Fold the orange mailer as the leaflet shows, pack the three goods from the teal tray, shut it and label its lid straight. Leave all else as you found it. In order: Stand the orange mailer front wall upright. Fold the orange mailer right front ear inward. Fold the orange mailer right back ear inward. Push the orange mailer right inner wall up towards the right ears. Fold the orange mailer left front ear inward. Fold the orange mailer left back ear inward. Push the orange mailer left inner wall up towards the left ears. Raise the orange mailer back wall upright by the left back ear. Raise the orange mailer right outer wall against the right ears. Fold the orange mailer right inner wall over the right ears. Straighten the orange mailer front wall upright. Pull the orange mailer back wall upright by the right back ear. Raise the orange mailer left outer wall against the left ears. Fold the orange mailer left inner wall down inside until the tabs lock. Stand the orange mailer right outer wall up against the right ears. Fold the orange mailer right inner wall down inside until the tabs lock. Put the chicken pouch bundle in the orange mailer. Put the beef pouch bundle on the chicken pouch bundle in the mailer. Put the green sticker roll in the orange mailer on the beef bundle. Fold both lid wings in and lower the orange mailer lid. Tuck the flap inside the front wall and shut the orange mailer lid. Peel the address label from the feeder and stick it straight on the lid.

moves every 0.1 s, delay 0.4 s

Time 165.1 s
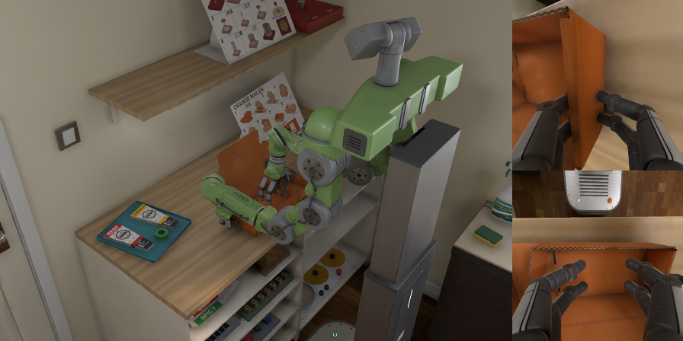C536 R511816641494600494437492422057t519476646i518549647m482549646r482476646e587772627 L478835629529589534439545434003t518505640i518486644m482486644r482507640e521781563

R492503494
hold
hold
hold
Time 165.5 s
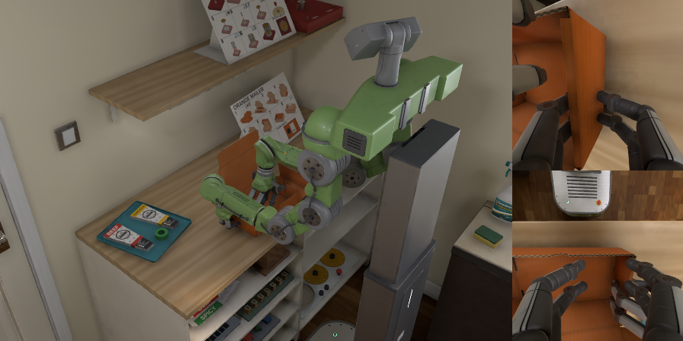C536 R501819627494600492438490422057t518476647i518549647m482549646r482476646e579773625 L478835629529589534439545434003t518505640i518486644m482486644r482507640e521781563

hold
hold
hold
R500500502
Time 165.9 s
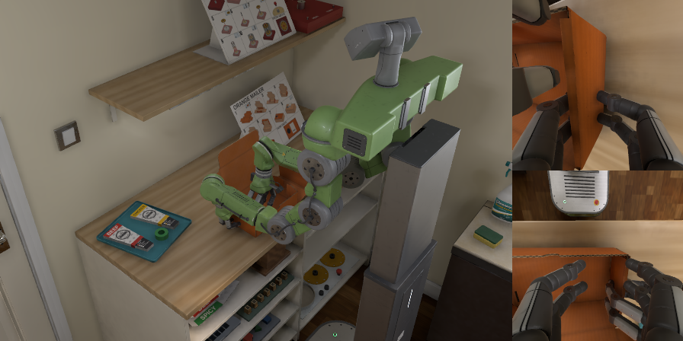C536 R501819627493599491438489422057t518476647i518549647m482549646r482476646e579773625 L478835629529589534439545434003t518505640i518486644m482486644r482507640e521781563

hold
hold
hold
R499505501
R499508501
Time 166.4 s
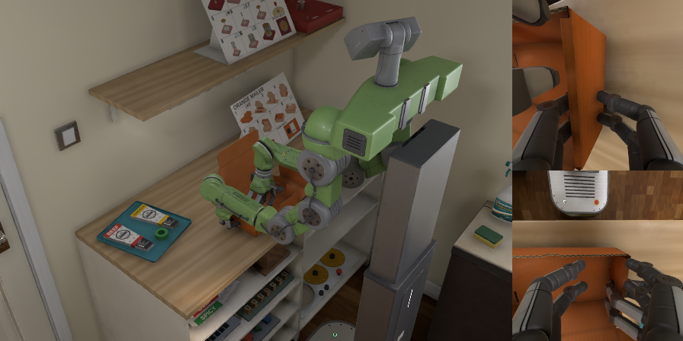C536 R501819627493599492438489422057t518476647i518549647m482549646r482476646e579773625 L478835629529589534439545434003t518505640i518486644m482486644r482507640e521781563

R499510502
R500510501 L503512501
R500510501
R501512502i500498500 L503513501
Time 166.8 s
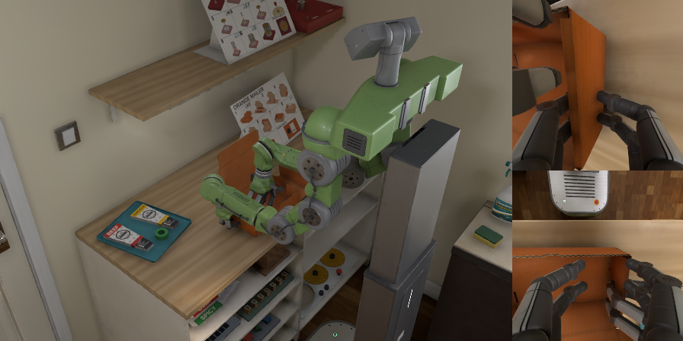C536 R500820628493599492438489422057t518476647i518549647m482549646r482476646e579773625 L478835629529589534439545434003t518505640i518486644m482486644r482507640e521781563

R501514502i500496501m500500501
R502516502i500493502m500498502
Ri500490502m500496502
R502515503m500493503
